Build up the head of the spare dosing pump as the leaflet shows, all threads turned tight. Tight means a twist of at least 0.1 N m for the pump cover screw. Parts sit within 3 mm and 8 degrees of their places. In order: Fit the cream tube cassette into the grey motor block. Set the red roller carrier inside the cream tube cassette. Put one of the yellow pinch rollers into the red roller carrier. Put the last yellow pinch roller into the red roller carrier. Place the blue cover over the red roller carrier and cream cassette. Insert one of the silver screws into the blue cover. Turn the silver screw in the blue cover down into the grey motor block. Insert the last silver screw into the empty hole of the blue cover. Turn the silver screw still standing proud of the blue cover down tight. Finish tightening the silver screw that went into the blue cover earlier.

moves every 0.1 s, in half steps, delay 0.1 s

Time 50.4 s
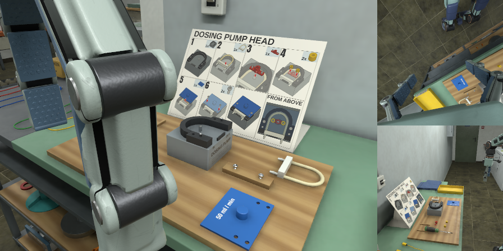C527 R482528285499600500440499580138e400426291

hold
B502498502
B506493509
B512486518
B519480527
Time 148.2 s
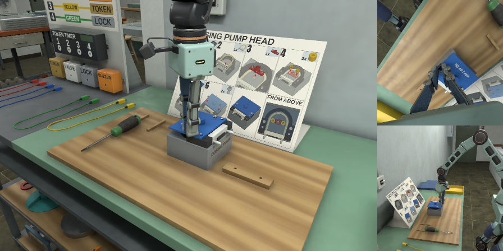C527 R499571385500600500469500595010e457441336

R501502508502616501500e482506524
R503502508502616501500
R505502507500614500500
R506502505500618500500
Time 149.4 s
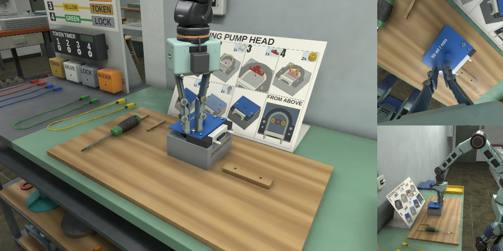C527 R500571388500600500591500542015e448443346

R495500493498384499500
R498500493500382500500e530492465
R499500492500382500500
R501500493500382500500
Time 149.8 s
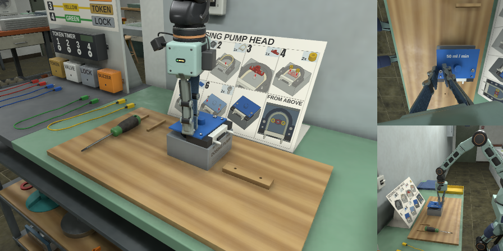C527 R499571386500600500524500597015e453441340

R500500494500400500485
R501498498500482500500
R499500504499570502500
R498500509500610500500
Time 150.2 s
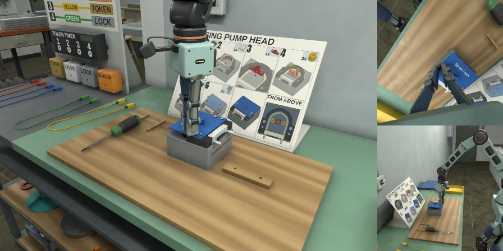C527 R499571385500600500467500594010e457440336

R501500508500618500500
R503500508502620501500
R503500508502618501500
R505500507501616498500
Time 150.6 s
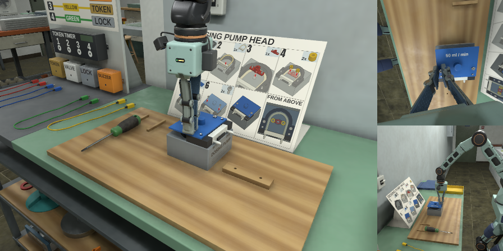C527 R500571387499600500550501586009e452442342

R506500505501618498500
R507500504500616500500
R506500502500602500510e483508520
R502498501501520498506
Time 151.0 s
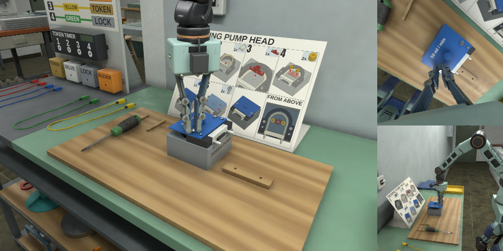C527 R501571388499600500599501516009e447444348

R494498500501430498500
R493500496498390499500
R494502495498382499500
R494500495498380499500
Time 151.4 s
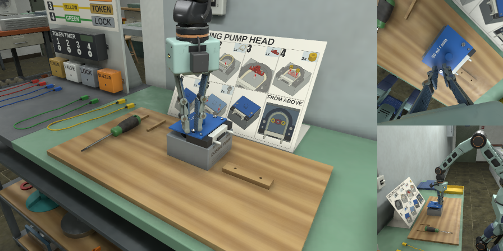C527 R500570388500600500591500542016e448443346

R495498493500382500500
R498500493500382500500
R499502492500382500500
R499500492500384500500
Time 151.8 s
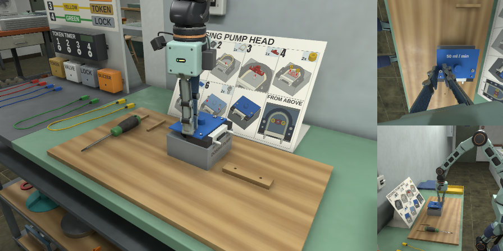C527 R499571386500600500523500597015e453441340

R501500493498398499484
R500500500500480500500
R498500506499568502500
R499500507499610502500e482504524
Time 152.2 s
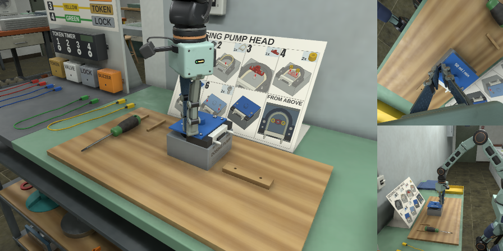C527 R499571385500600500467500594010e457440336

R501500508500620500500
R503500508503620500500
R503500508503618500500
R505500507500616500500
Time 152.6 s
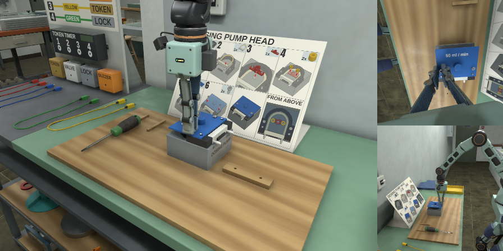C527 R500571387500600500550500586009e452442342

R506500505500618500500
R507500504501618498500
R506500502501602498510
R502500501500520500506
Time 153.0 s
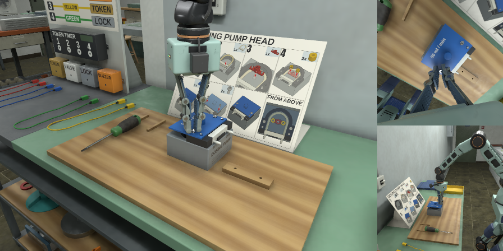C527 R501571388500600500599500516009e447443348

R496500499498432499500
R495498496500392497500
R493498496500382500500
R494500495500384500500
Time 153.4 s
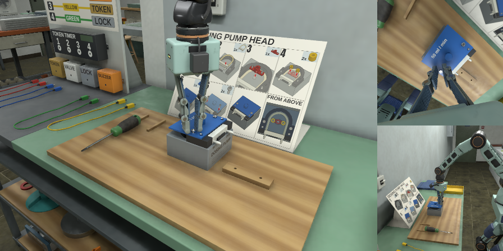C527 R500571388500600500591500541015e448443346

R495502493500384500500
R497500492500384500500e530494468
R498502493500382500500e530496468
R501502493498382499500
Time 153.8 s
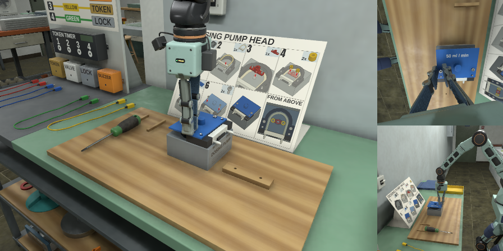C527 R499571386500600500527500596015e453441340

R501502493498392499500
R501502496500434500500
R500502497499478502500
hold
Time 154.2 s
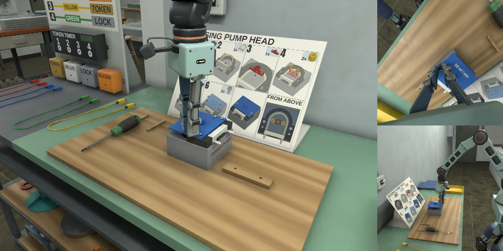C527 R499571385500600500455500589015e458441335

hold
R499502504500550500485
R498502506502598501500
R499502510500616500500
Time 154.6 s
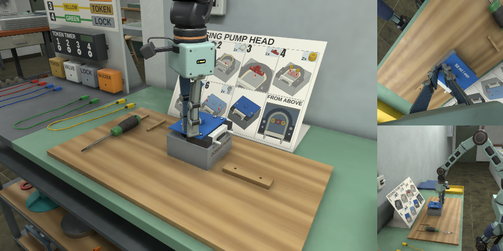C527 R499571385500600500467500594014e457441336

R501502508500616500500
R503502508501616498500
R505502507501618498500
R506502505500618500500
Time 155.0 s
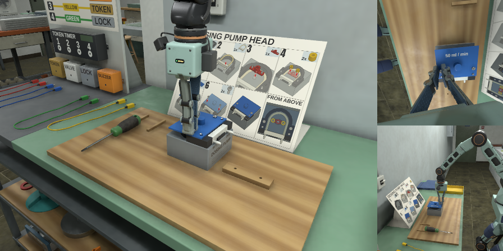C527 R499571387500600500551500586009e452442343

R506502505500616500500e480508523
R507502504501616498500e482508521
R507502501501600498510e482506521
R500500500501518498506
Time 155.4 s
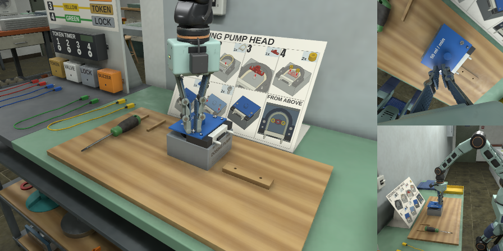C527 R501571388500600500599500515009e447444348

R496498499501430498500
R491498498500388500500
R494498498500382500500
R495500496500380500500
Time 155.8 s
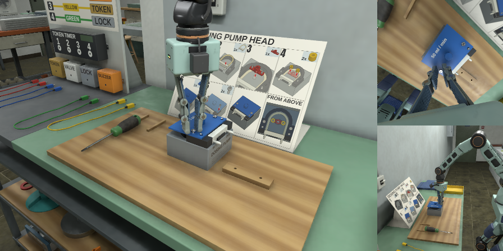C527 R500571387500600500591500542015e448443346

R495500493500382500500
R497500492500382500500
R498500493500382500500
R501500493500384500500
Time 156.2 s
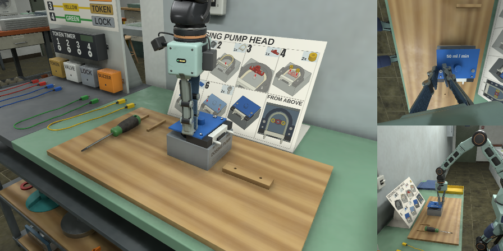C527 R499571386500600500523500597015e454441340

R502500494500398500485
R501500498500482500500
R499502504500570500500
R498502509500610500500
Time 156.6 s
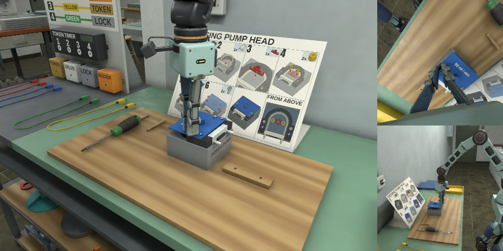C527 R499571385500600500474500597010e456441338

R499502510500620500500
R501500508500620500500
R503500508502616501500e480506523
R505502507503618500500e482506521
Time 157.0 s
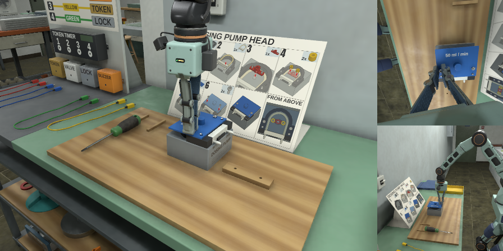C527 R500571387500600499550501587009e451442343

R506502505501620498500e479508524
R507502504500618500500
R506500502500602500510
R500500503500520500506
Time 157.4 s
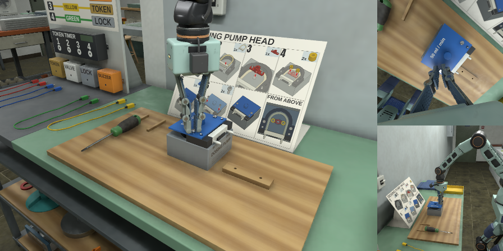C527 R501571387500600500599500516009e447443348

R496500502501430498500
R493500499501388498500
R493500499500378500500
R494500495500382500500
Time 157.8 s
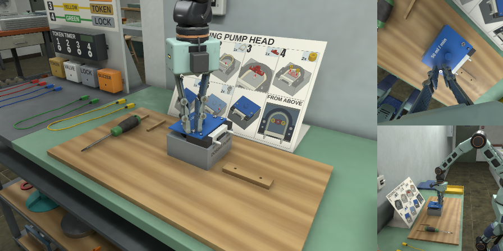C527 R500571388500600500591500542015e448443346

R495498493500380500500
R498500493498380499500
R498502493498380499500
R499502492500382500500
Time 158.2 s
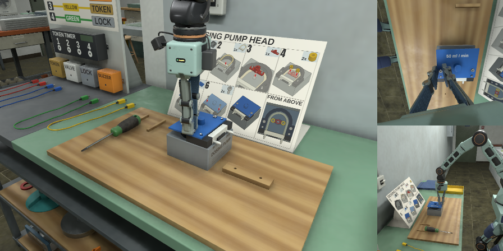C527 R499571386500600500524500597015e453441340

R501500493500400500485
R501500498500480500500
R499500504499568502500
R501500508502612501500
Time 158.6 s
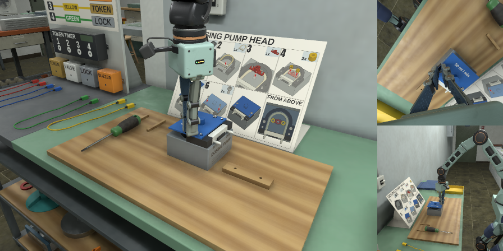C527 R499571385500600500466500594010e457441336

R501500508502620501500
R503500508500618500500e481504525
R505500507500618500500
R506500505501618498500
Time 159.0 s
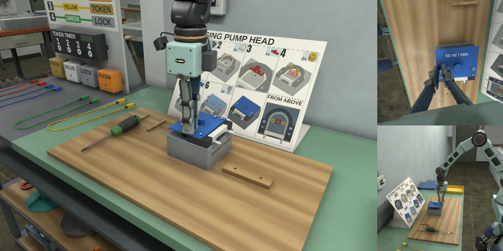C527 R499571387500600500550501586009e452442342

R506500505500618500500
R507500504500618500500
R507500501501600498510
R500498500501518498506
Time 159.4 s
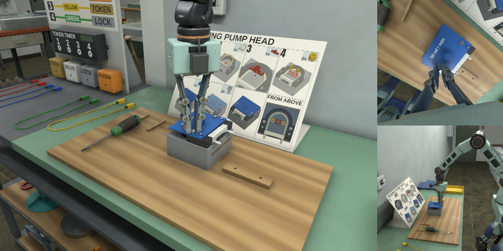C527 R501571388499600500599501514009e447444348

R496498499498432499500
R494500498498392499500
R494500498500384500500
R494500495500384500500
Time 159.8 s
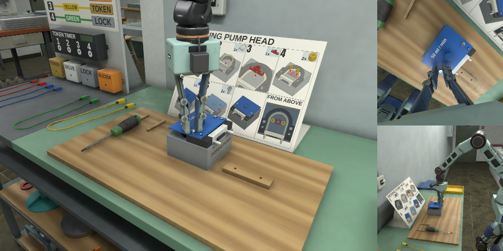C527 R500571388500600500591500541015e448443347

R495500493500382500500
R495500493500384500500
R498502493498382499500
R501502493498384499500
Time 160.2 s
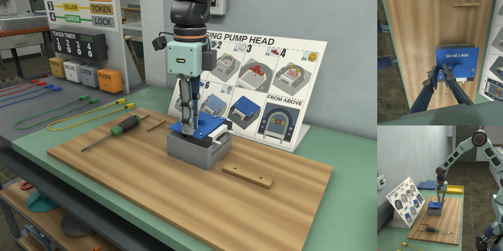C527 R499571386500600500526500597015e453441341

R501502493500392500500e530500468
R500502494500434500500
hold
hold
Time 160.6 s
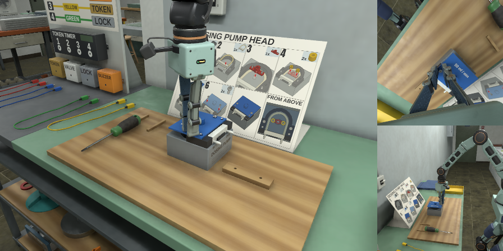C527 R499571385500600500455500589015e458441335

R500502500499500502500
hold
hold
R497502503500550500485
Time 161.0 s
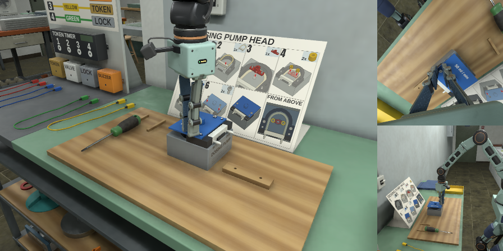C527 R499571385500600500453500589015e458441335

R498502506500598500500
R501502508500614500500
R503502508501618498500
R505502507501618498500
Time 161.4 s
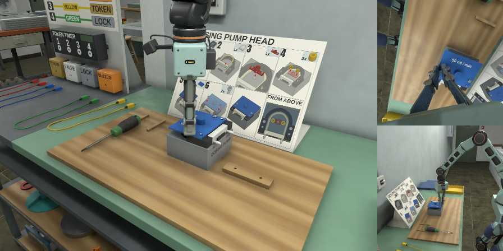C527 R499571386500600499509501600010e454441339

R506502505500616500500
R507502504500616500500
R507502504501614498500
R509502502500618500500
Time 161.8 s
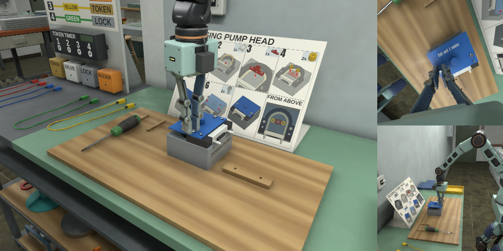C527 R500571388499600500583501556009e449443345

R508502499500600500510
R501500498500518500506
R494498498498430499500
R493498496500390497500
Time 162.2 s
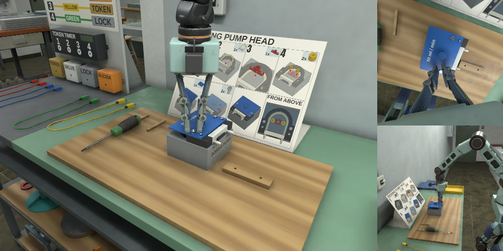C527 R501571388499600500600501503016e446444349

R494498498500382500500
R495500496500382500500e529490467
R495500496500380500500
R495500493500382500500
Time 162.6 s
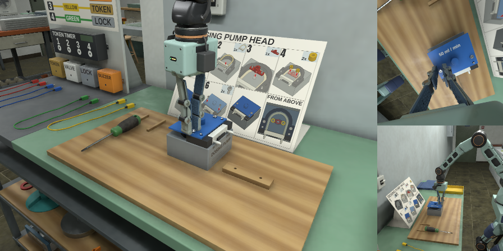C527 R500571387500600500563500577015e451442343

R497502492500382500500
R501502493498384499500
R502502494498398499485
R501502498500478500500
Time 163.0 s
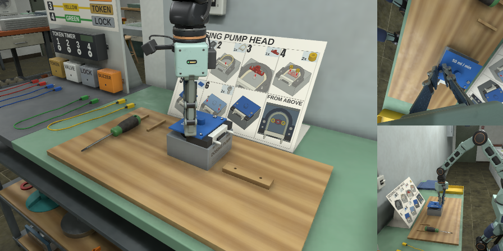C527 R499571386500600500480500598015e456441337

R497502503502572501500
R498500509502612501500
R501500508502620501500
R501500508502620501500
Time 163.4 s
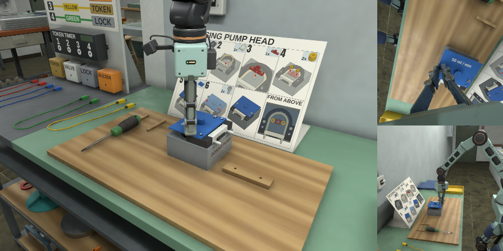C527 R499571386500600500507500600010e454441339

R503500508500618500500
R505502507500618500500e481508525
R506502505500616500500
R507502504502616501500
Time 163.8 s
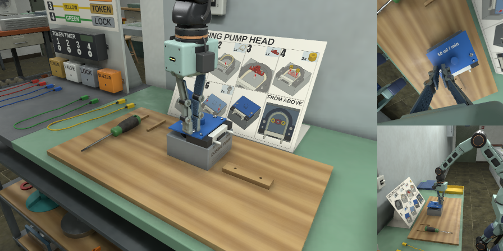C527 R500571387500600499583500556009e449443345

R506500502501602498510
R502500501501522498506
R496498502501432498500
R493498499500388500500
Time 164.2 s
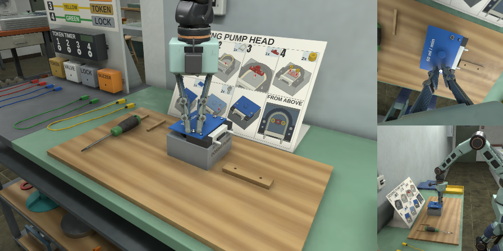C527 R501571388500600500600500501014e446444349

R493498499498378499500
R494500495498382499500
R495500493500382500500
R498500493500382500500
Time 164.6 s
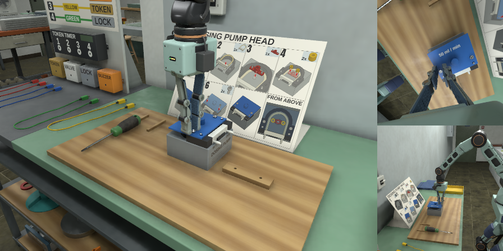C527 R499571387500600499563500578015e450442344

R499502492500382500500
R499504492500382500500
R501502493500400500485
R500502497499482502500
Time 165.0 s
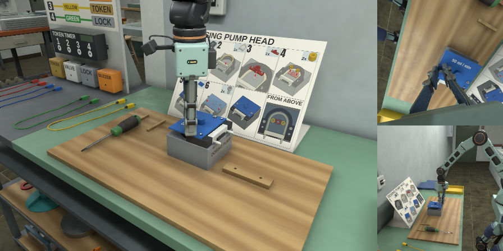C527 R499571386500600500479500598015e456441337

R499502504499572502500
R501502508500612500500e480502523
R501502508500618500500
R503502508502618501500
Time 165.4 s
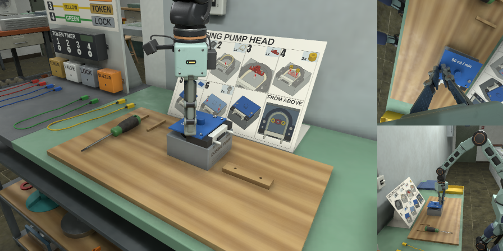C527 R499571386500600500507500600010e454441339

R505502507500620500500
R506502505501618498500
R506502505501618498500
R507502504500616500500
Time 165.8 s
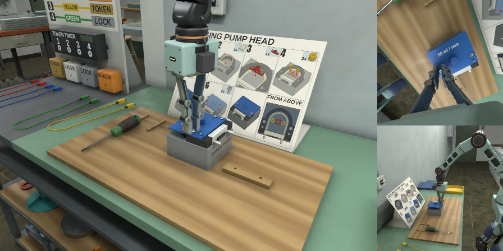C527 R500571387500600500583500556009e449442345

R507500501500602500510
R502500501500522500506
R494498500500432497500
R494498498500390497500
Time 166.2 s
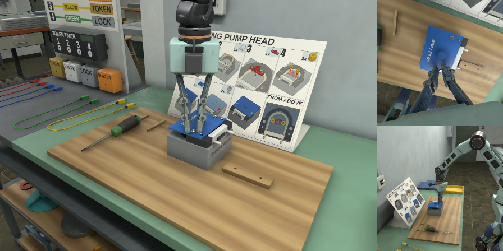C527 R501571388499600500600501502017e446444349

R493498496500382500500
R495500496500382500500
R497500495500386500500
R495500493498386499500
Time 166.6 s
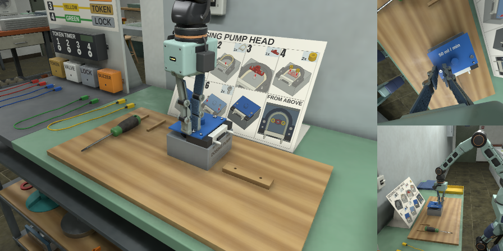C527 R500571387500600500564500577015e450442344

R498502493498386499500
R499504492500382500500e533498468
R502502491499390502500
R501502493499434502500
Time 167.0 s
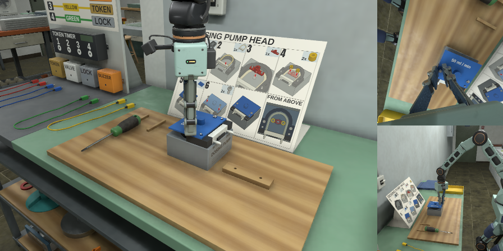C527 R499571386501600500482500598015e456441337

R500502500500476500500
hold
hold
R499502504500550500485
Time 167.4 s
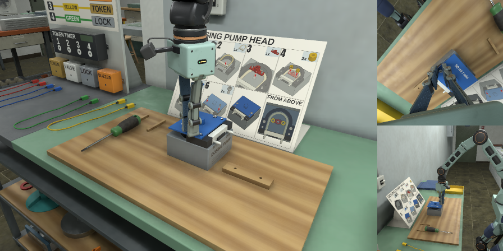C527 R499571385500600500454500589015e458441335

R499502507500598500500
R498502509500614500500
R501502508502616501500
R503502508502616501500
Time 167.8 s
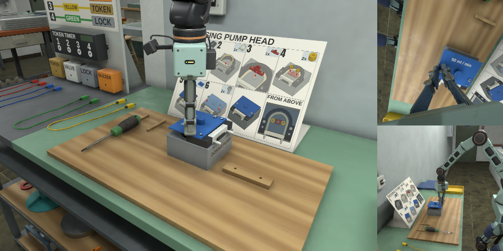C527 R499571386500600500510500599010e454441340

R505502507500614500500
R505502507500618500500
R506502505500616500500
R507502504500616500500
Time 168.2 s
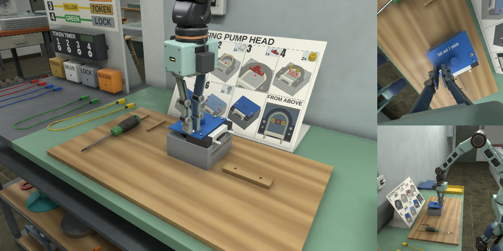C527 R500571387500600500583500556009e449443346

R506502502501598498510
R502500501501520498506
R494498500500432500500e517490478
R493498496498388499500
